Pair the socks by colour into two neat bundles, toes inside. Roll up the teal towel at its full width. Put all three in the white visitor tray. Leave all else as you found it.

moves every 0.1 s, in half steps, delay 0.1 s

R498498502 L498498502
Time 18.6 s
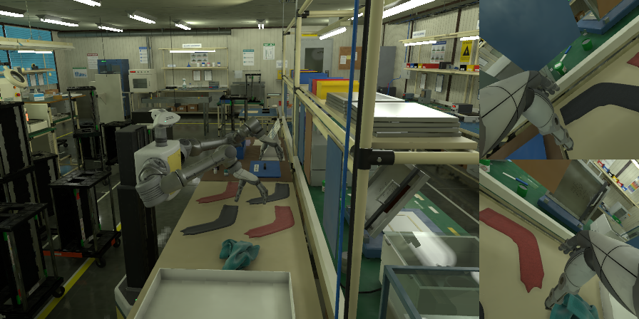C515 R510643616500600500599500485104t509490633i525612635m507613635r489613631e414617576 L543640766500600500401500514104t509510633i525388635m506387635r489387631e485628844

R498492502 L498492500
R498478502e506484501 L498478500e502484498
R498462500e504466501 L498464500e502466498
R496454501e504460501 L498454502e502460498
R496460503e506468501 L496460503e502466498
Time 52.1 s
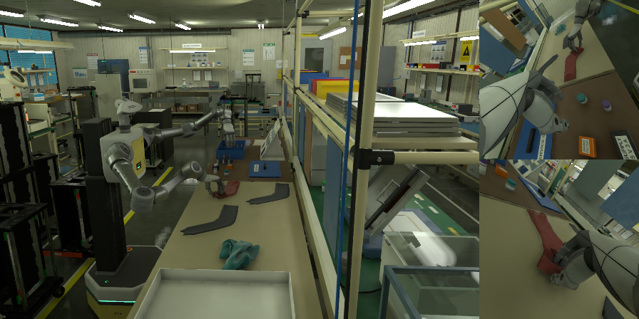C515 R464681732520597512583477552021t515532634i525569635m506569635r489569631e384653641 L478638853500600500468500595044t514479634i525419635m506419635r489418631e399622910

R502508502507500493500t501504500i500496500m500496500r500496500
R502508502507500491500t501504500i500495500m500496500r500496500
R502508502508500487500t501504500i500495500m500496500r500495500
R502508502510500484500t501504500i500495500m500496500r500495500
R502508502510500486500t501504500i500494500m500496500r500495500
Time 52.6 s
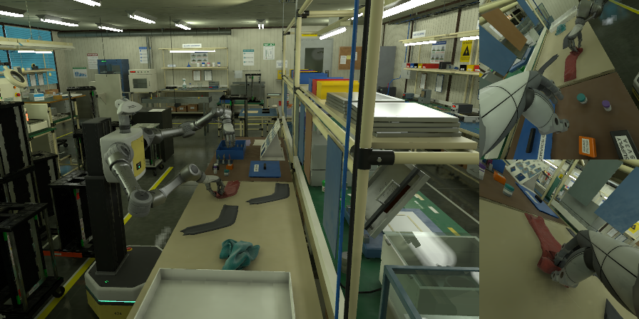C515 R465681733528595517580468550011t516537634i525563636m506564635r489563631e380658641 L478638853500600500468500595044t514479634i525419635m506419635r489418631e399622910

R502510502508502489500t501505500i500493499m500495500r500495500
R502508500505502491500t500500499i499492499m500495500r500495500
R502506500502500498500t500499500m500494500r500495500
R505498505495496507500i499497499m500493499r500495500
R507486509490494514500m500493499r500496500
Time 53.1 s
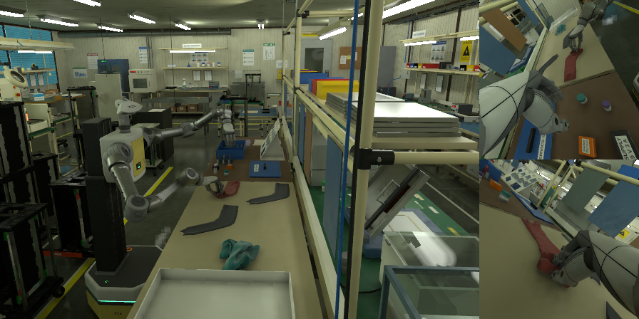C515 R466680734536591522577458548007t516537634i526559637m506560636r489555631e376664642 L477638853500600500468500595044t514479634i525419635m506419635r489418631e399622910

R510470513483492521500t501508498i499493498m500496498
R510458517480488527500t503523492i497486495m500494496e578396509
R509452521478486529500t504534486i495479491m499491494e581390519
R511454521478486527500t505537484i495479490m499489494
R511460523477486525500t504536484
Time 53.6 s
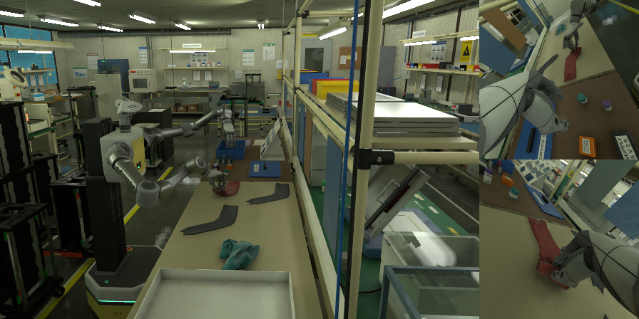C515 R468674737516598511578481559004t516536635i525556636m507557636r489552631e392644644 L478638853500600500468500595044t514479634i525419635m506419635r489418631e399621910

R514464524477482523500t505536484
R514472528479480521500t505537483i495478490m499488494
R515480532479478519500t505537483
R515486536478476517500t505537483
R516488538478474517500t505537483
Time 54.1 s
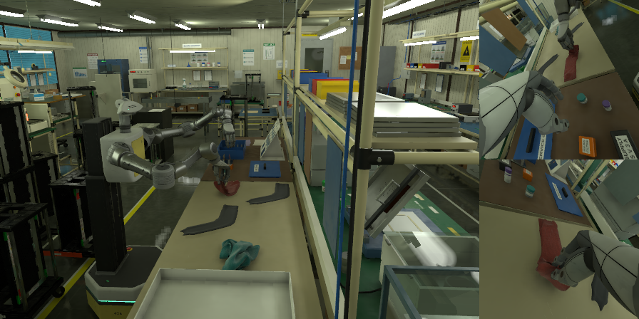C515 R472666744493599489567512573003t516536635i525555636m506557636r489552631e412625659 L478638853500600500468500595044t514479634i525419635m506419635r489418631e399621910

R516490540478472515500t505537483m500488494
R518494540478472515500t505537483
R518498538478474513500t505537483
R516502538477474511500t505537483
R514508538477472509500t505537483
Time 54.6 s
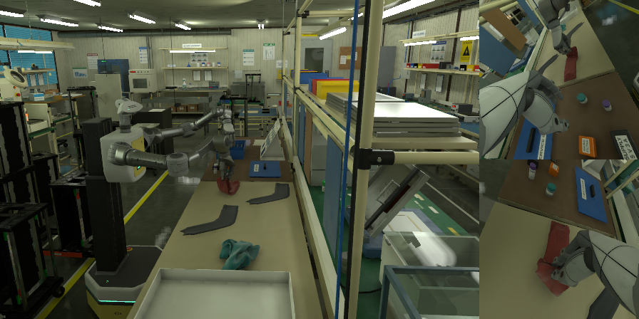C515 R476665753484593467544536582003t516536635i525554636m506557636r489552631e424618680 L478638853500600500468500595044t514479634i525419635m506419635r489418631e399621910

R514514538475472510500t505537483
R516520538475472508500t505537483
R516528540475472506500t505537483
R514532540476472503500t505537483
R514532538476472503500t505537483
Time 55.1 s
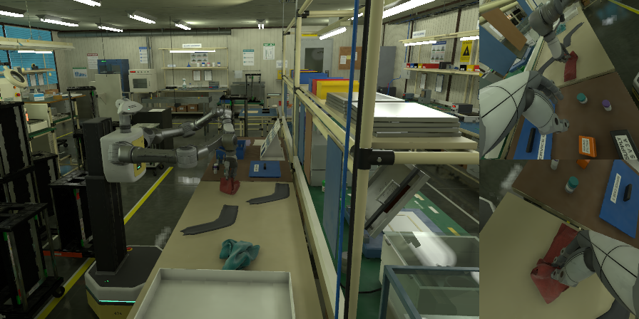C515 R480669762487584447522555581002t516537635i525554636m506556636r489552631e430616700 L478638853500600500468500595044t514479634i525419635m506419635r489418631e399621910

R513532536474472504500t505537483
R511530535476472503500t505537483
R505518523484482502500t505537483
Rt505537483m499488494
Rt505537483
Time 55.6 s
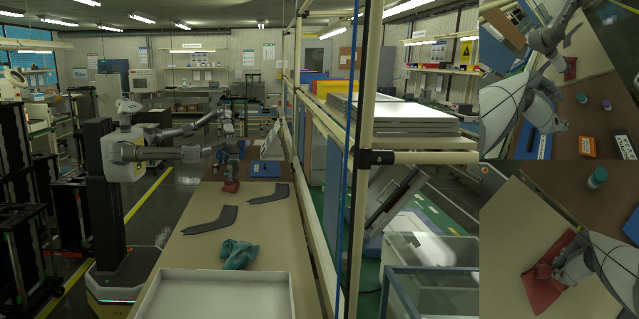C515 R484677771498570429501571570002t516537635i525554636m506556636r489551631e431618723 L478638854500600500468500595044t514479634i525419635m506419635r489418631e399621910

R497498494t505537483
Rt505537483
Rt505537483
Rt505537483
Rt505537483
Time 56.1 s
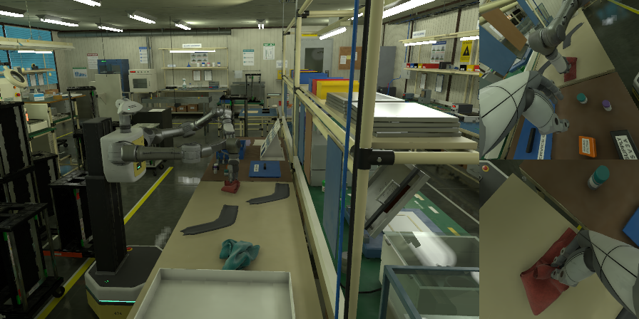C515 R484677771498571429501571571002t516537635i525554636m506556636r489551631e431618723 L478638853500600500468500595044t514479634i525419635m506419635r489418631e399621910

Rt505537483
R498498498t505537483
Rt505537483
Rt505537483
Rt505537483
Rt505537483
Rt505537483
Rt505537483
Rt505537483
Rt504534485i495481491m500490495r500502500
R498494498502500500500t501516494i499501500m501503499r499513502
R498488500506500499500t497489500i501520501m501523501r500523501
R496484501508500499500t496478500i501531501m500527500r500534501
R496478501512500500500t495471500i499526498m499522498r500524499
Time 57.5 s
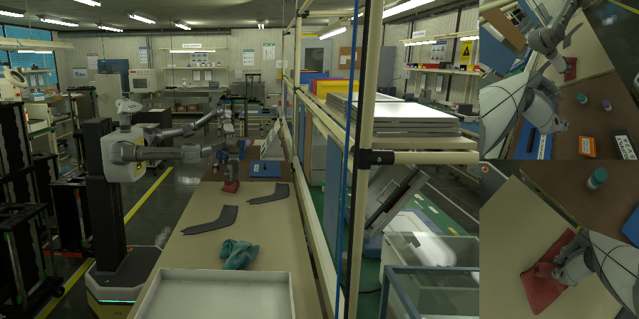C515 R485675771498572431502569572014t516537634i526565637m507569636r488568633e431617721 L478638853500600500468500595044t514479634i525419635m506419635r489418631e399621910

R496464503522500501500t497483500i499517498m500513499r500513498
R498452498530500498500t499494499i499505498r500503498e501486449
R496454488536504497500m500502501e500492431
R495466479538510497500t500501500r500501500e495504420
R495484466536514495500
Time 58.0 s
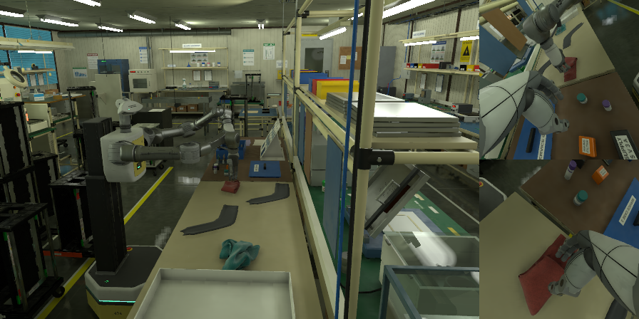C515 R484667772499585447503553585056t513514634i525587635m507587635r489587631e431615710 L478638853500600500468500595044t514479634i525419635m506419635r489418631e399621910

R494494458533516493500
R491498455535518493500
R491498455535518493500
R491498455533518493500
R493500454533518493500
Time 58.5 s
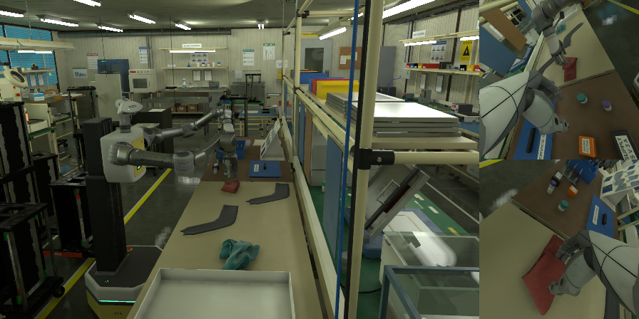C515 R483666762500598479520521596056t513515634i525587635m506587636r489587631e424624680 L478638853500600500468500595044t514479634i525419635m506419635r489418631e399621910

R491500455535518493500
R491502455535518493500
R491500455535518493500
R492510459532518495500
R493530467526514496500
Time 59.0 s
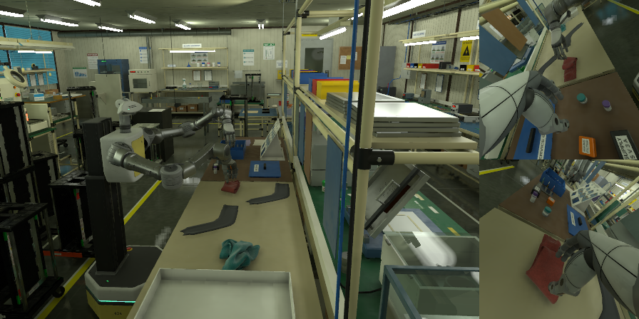C515 R482666753505600506535492593056t513515634i525587635m506587636r489587631e413633663 L478638853500600500468500595044t514479634i525419635m506419635r489418631e399621910

R495538479518510495500
R496526488
hold
hold
R498498500
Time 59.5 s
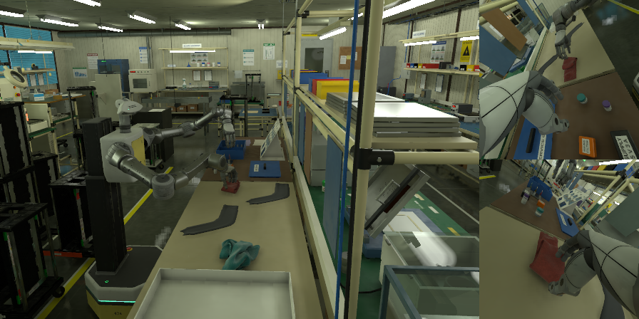C515 R481672749509598519542479588056t513515634i525587635m506587636r489587631e406641656 L478638853500600500468500595044t514479634i525419635m506419635r489418631e399621910

R498506500t500503500i500497501m500497500r500497500
R499524504t501505500i500495500m500494499r500495500
R499540506502500500500i500495500
R501542508t501504500i500495500m500495500r500495500
R501534506502500500500t501504500i500495500m500496500r500495500
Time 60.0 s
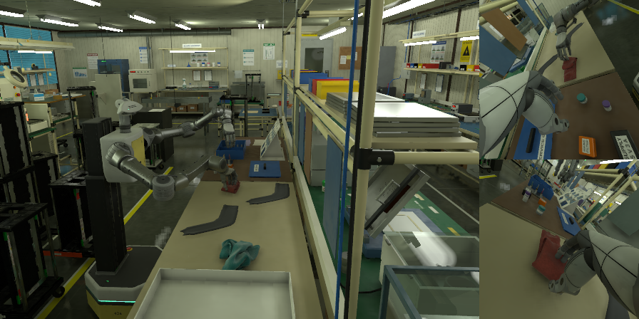C515 R481676750509598519542479589047t513519634i525582635m506582635r489583631e405644657 L478638853500600500468500595044t514479634i525419635m506419635r489418631e399621910

R501518506502500500500i500495500m500496500r500495500
R501506504504500497500t501504500i500495500m500495500r500495500
R501506504504500497500i500495500m500496500r500495500
R501506504506500497500t501504500i500495500m500496500r500495500
R501506504506500497500t501504500i500495500m500496500r500495500
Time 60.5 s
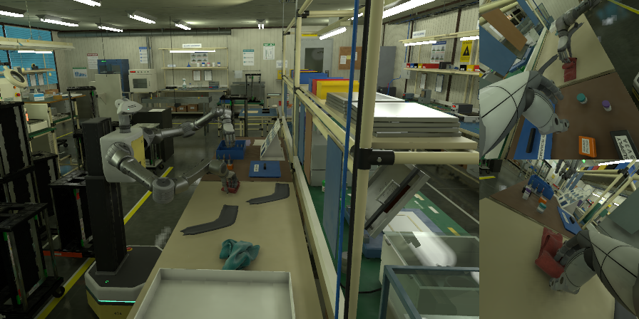C515 R482680751510597521541477588036t514523634i525575635m506575635r489576631e405647658 L477638853500600500468500595044t514479634i525419635m506419635r489418631e399621910

R499506504508500497500t501504500i500495500m500496500r500495500
R499508504508500497500i500495500m500496500r500495500
R501508504510500497500t501504500i500495500m500496500r500495500
R501508504510500497500i500494500m500496501r500495500
R501508504510500497500t500503501i500494500m500496501r500495500e494512499
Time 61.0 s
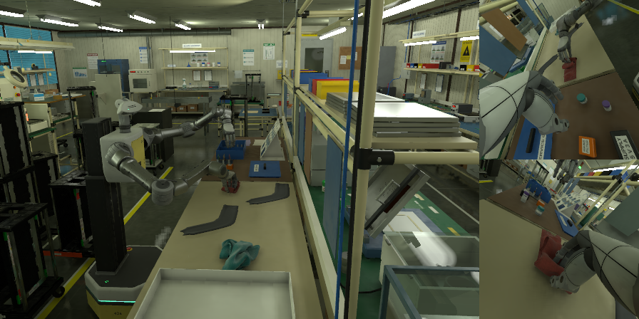C515 R483680752513596526541471587025t515527634i525569636m506569635r489568631e404650658 L477638853500600500468500595044t514479634i525419635m506419635r489418631e399621910

R499508506511500494500t500503501i500494500m500495500r500495500
R499508504515500494500t500503501i500493500m500494500r500495500
R499510504521500491500t501505500i500493499m500494499r500495500
R500510502523500491500t501505500i499492499m500494500r500495500
R498512502523500489500t501504500i499492499m500494499r500495500
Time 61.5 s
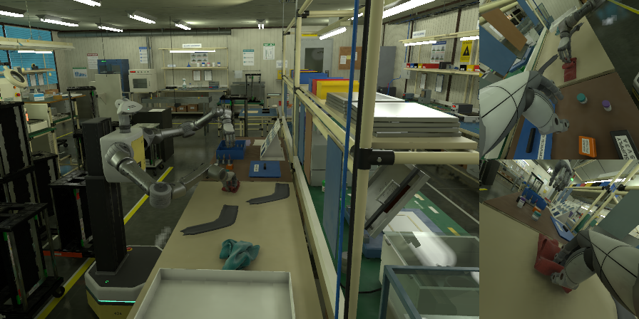C515 R483680754518591537539459583012t516534634i526561636m506562636r489560631e401654657 L478638853500600500468500595044t514479634i525419635m506419635r489418631e399621910

R498512502523500491500t500499500i499492499m500494500r500495500
R499512504519500493500i499494498m500493499r500494500
R499512504513500494500i499496498m500493499
R498510502t500503500i499494498m500497498
R495510493500500500500t502517496i497488496m500494496
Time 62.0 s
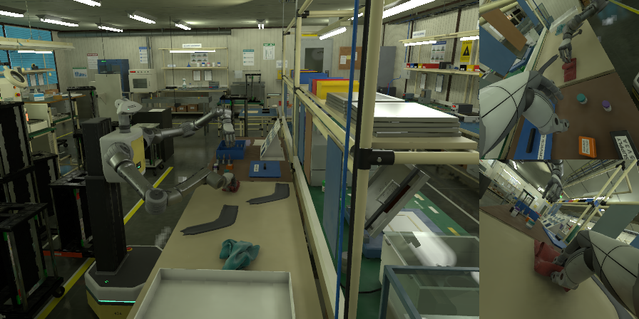C515 R484680754525582551535443574007t516534634i525556636m507557637r489553632e396661656 L477638853500600500468500595044t514479634i525419635m506419635r489418631e399621910

R486508474495500505500t503529490i496482492m499490494
R475502453489500506500t504534486i494478490m499487493
R469496440485500506500t504533486i495475489
R469492438485500508500t504532485m499486493
R471490441483498509500t504533485
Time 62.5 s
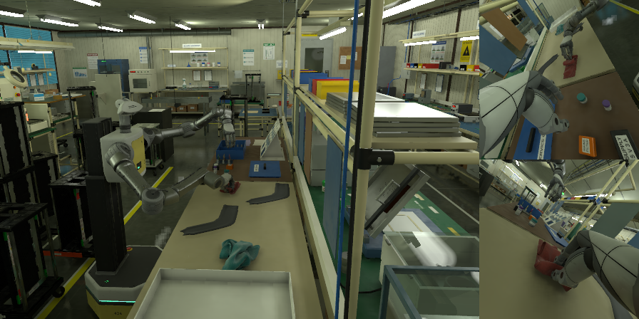C515 R480680747522586546537449578004t516537634i525556636m507558637r489553632e392657650 L478638853500600500468500595044t514479634i525419635m506419635r489418631e399621910

R475482453481498509500t504534485m498485493
R485470478475496512500t504535485m499485493
R494460501469496512500t504535485
R503450518466496515500t504535485
R504448530464494515500t504536484m499485492
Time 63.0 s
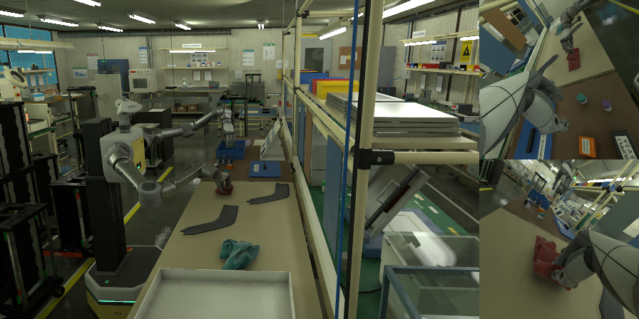C515 R475675737513595529539468586004t516536634i526554636m506557637r489553632e393645645 L478638853500600500468500595044t514479634i525419635m506419635r489418631e399621910

R505448538464492513500t504536484
R506454544464492513500t504536484
R509462549466490513500t505536484
R510470557465488511500t505537484
R509476565465488509500t505537484m504487494e569440601
